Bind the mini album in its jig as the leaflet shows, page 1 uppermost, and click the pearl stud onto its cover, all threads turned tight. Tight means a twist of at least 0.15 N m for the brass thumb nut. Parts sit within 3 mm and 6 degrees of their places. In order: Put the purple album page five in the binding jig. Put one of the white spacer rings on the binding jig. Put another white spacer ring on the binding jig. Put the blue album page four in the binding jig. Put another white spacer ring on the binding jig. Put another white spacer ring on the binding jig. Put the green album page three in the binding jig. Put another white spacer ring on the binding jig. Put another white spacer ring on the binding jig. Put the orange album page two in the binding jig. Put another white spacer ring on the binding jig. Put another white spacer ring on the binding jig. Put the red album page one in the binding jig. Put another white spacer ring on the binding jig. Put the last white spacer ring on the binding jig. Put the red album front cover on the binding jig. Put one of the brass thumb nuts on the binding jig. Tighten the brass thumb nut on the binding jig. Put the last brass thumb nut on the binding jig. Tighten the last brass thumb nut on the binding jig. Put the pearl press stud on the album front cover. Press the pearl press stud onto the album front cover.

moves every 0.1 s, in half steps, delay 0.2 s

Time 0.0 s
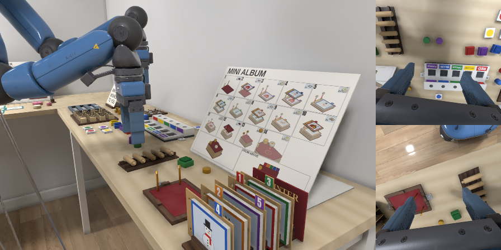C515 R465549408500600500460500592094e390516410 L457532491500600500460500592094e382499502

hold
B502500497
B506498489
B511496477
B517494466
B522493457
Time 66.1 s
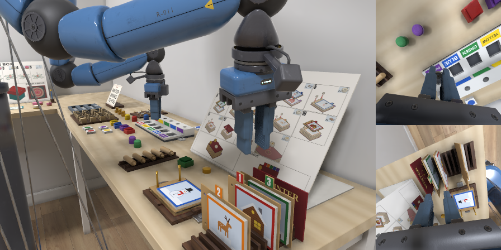C515 R525539357505598519407511466024e446490369 L470560494498600501523499597014e393517494

L531498378496526499500
L531498380496526499500
L531500380498526499500
L531500380498524499500
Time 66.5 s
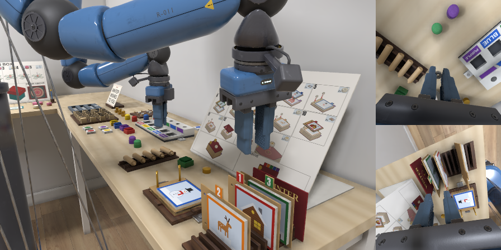C515 R525539357505598519407511466024e446490369 L476559467499600501542500591014e404518494

L531498378498524499500
L531496378498524499500
L531496378498524499500
L531498380498524499500
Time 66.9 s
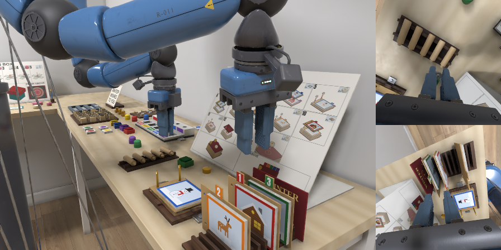C515 R525539357505598519407511466024e446490369 L483559441499600501559500581014e418516484

L531500380498526499500
L530504384496530499500
L526506395496532499500
L518508430499526498500
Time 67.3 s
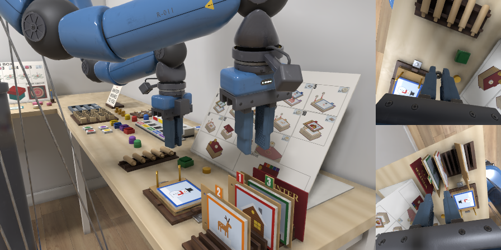C515 R525539357505598519407511466024e446490369 L489559415499600501573500568014e431509468

L508508467499518498500
L501506490498510499500
hold
hold
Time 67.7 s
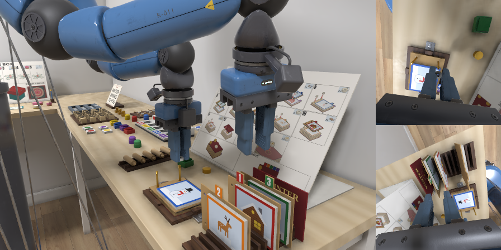C515 R525539357505598519407511466024e446490369 L493561399500600501585500553014e438502457

hold
hold
hold
L500500500
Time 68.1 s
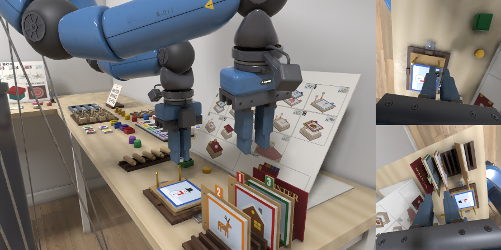C515 R525539357505598519407511466024e446490369 L493561399500600500586500552014e438502457

L502500501
hold
hold
hold
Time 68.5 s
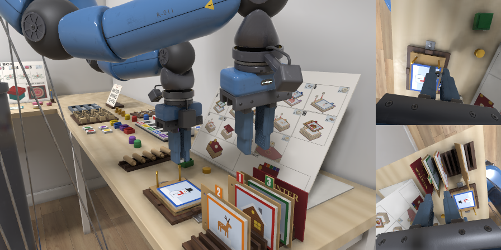C515 R525539357505598519407511466024e446490369 L494561399500600500586500552014e438502457

L497504503
L494508507
L493508508
L496506507
L499508504
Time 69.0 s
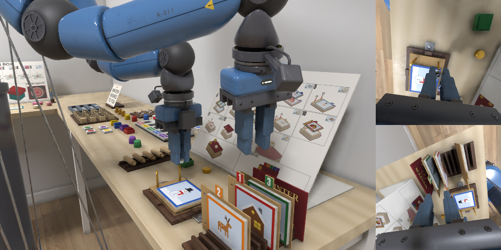C515 R525539357505598519407511466024e446490369 L493562400500600500586500552014e438503457

L500508500
L500508500
L498510499
L498518499
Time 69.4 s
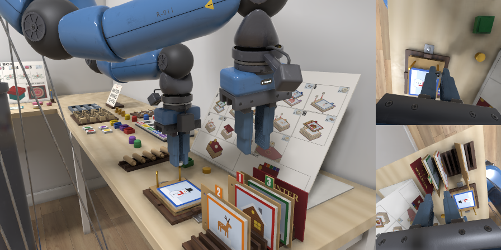C515 R525539357505598519407511466024e446490369 L493564401500600500586500552014e437503458

L500526500
L500530500
L500528500
L500524500
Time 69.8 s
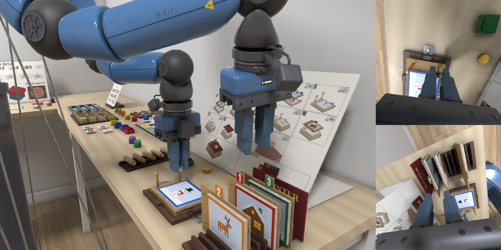C515 R525539357505598519407511466024e446490369 L493568400500600500586500552014e437503458

L500520500
hold
L500502500
hold
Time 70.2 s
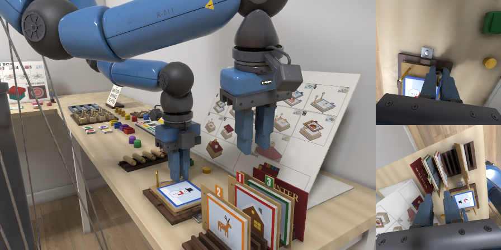C515 R525539357505598519407511466024e446490369 L493574400500600500586500552014e438502457

hold
L500498500500500500505
hold
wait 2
L498498501
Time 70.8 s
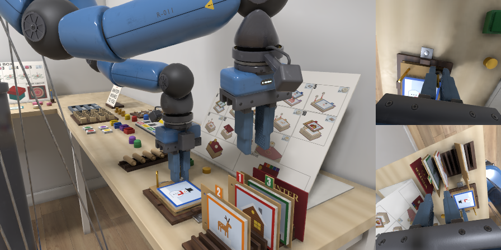C515 R525539357505598519407511466024e446490369 L493574400500600500586500552014e438502457

L498488501
L500472500
L500450500500498500500
L497438510500494500500
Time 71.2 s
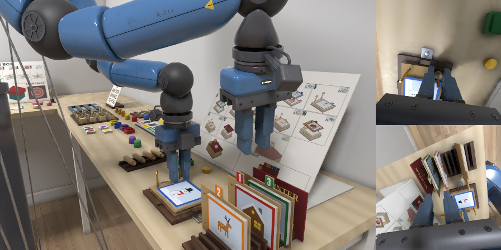C515 R525539357505598519407511466024e446490369 L493573401500600500586500552019e438503458

L488450542502486501500
L479470579501480502500
L472486604501478502500
L468494618501480502500
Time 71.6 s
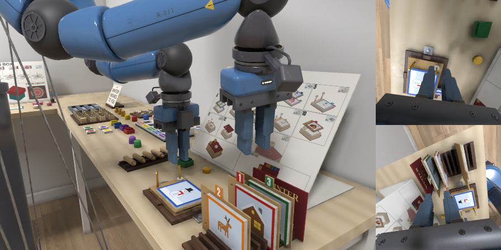C515 R525539357505598519407511466024e446490369 L492562404500600500583500556019e435505461

L468500624499482502500
L468502624501484502500
L467504622501484502500
L469504622502484501500
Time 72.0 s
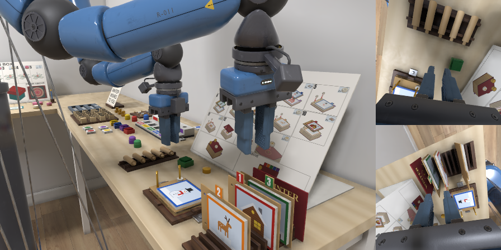C515 R525539357505598519407511466024e446490369 L485559429499600499573501568019e424514478

L469502622502484501500
L469502622501482502500
L469502622501482502500
L469502622503482503500
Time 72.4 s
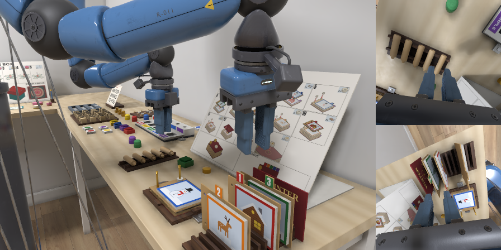C515 R525539357505598519407511466024e446490369 L478560455498600499564502576019e410518491

L468502624503482503500
L469502622502482501500
L467502622502482501500
L466502623503482503500
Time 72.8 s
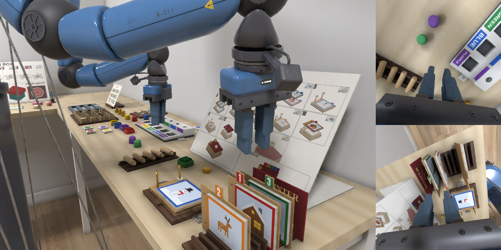C515 R525539357505598519407511466024e446490369 L472560482496600499553503585019e397518495

L466502623503482503500
L467502622502482501500
L465504621502482501500
L465504621504482501500
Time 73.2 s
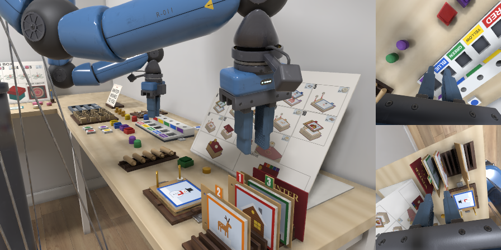C515 R525539357505598519407511466024e446490369 L465560509495600499541503591019e391517491

L463504620504482501500
L462506622502484501500
L462506622502484499500
L460506622504484499500
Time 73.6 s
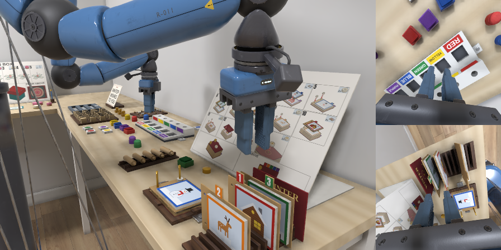C515 R525539357505598519407511466024e446490369 L457561535496600499528503596019e396518490

L461506620504484501500
L461506620502484499500
L459510619502484499500
L460516617502482499500
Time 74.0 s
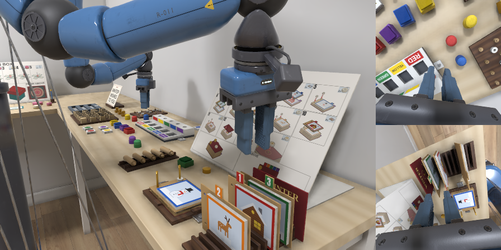C515 R525539357505598519407511466024e446490369 L449562561497600499516502599019e405518498

L463526606503478497500
L470532587503478497500
L481530553502484499500
L492522521502492499500
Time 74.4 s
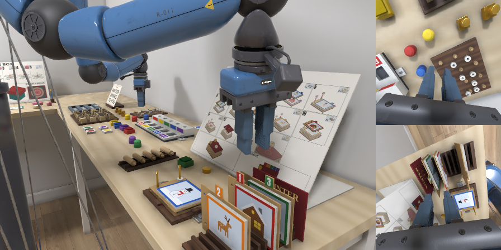C515 R525539357505598519407511466024e446490369 L441566586499600499502501600019e410516513

L499512504
L500502500500498500500
hold
hold
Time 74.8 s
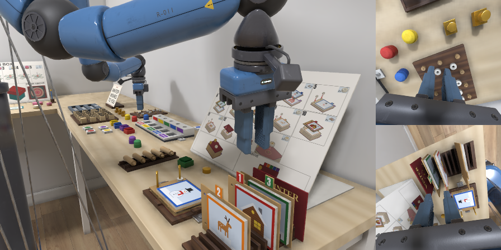C515 R525539357505598519407511466024e446490369 L438571593500600500495500600019e411515518

hold
hold
hold
L499500502
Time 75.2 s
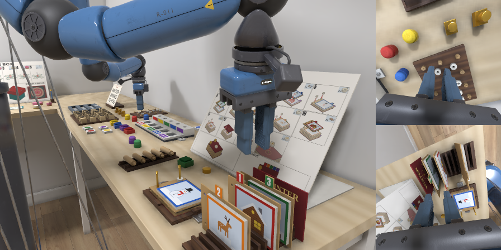C515 R525539357505598519407511466024e446490369 L438570593500600500494500600019e411514518

hold
hold
hold
L498510499
L499520498
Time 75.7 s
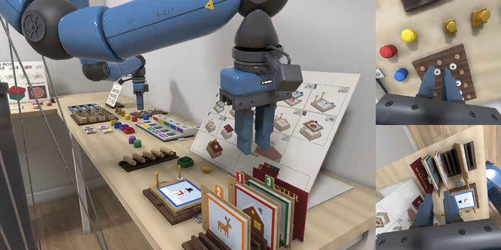C515 R525539357505598519407511466024e446490369 L438570593500600500494500600019e411514518

L499524498
L500520500
L500514500
L499508502
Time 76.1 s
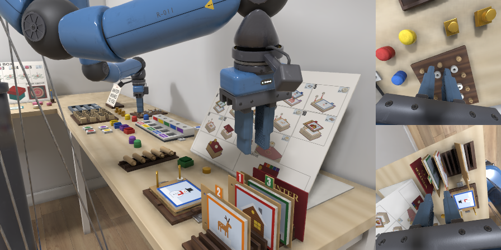C515 R525539357505598519407511466024e446490369 L438574593500600500494500600019e411514518

L500506500
L500504500500500500493
hold
hold
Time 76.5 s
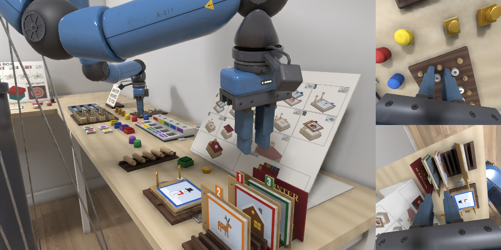C515 R525539357505598519407511466024e446490369 L438577593500600500494500600019e411514518

hold
L500496500
L498486499
L499472496500502500500
